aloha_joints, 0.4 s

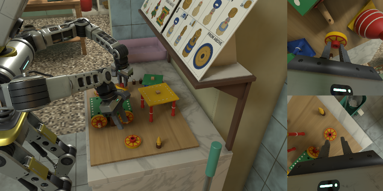R joints 121 38 -126 108 -92 68 92, 486 -203 146, 31 -14 -94, -42 -91 0, 36. L joints 95 33 -105 85 -92 87 -78, 503 197 81, 1 19 -98, -76 64 12, 27. Torso joints 390. Base. Camera 491 -916 775, 9 81 -58, 99 -12 -1
[1.663, 0.569, -1.836, 1.492, -1.602, 1.512, -1.362, 0.24, 2.114, 0.672, -2.199, 1.892, -1.611, 1.187, 1.602, 0.33, 0.390, 0.000, 0.000, 0.000]

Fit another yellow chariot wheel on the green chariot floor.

[1.534, 0.573, -1.660, 1.110, -1.121, 1.666, -1.333, 0.13, 2.114, 0.672, -2.199, 1.892, -1.611, 1.187, 1.602, 0.33, 0.390, 0.000, 0.000, 0.000]
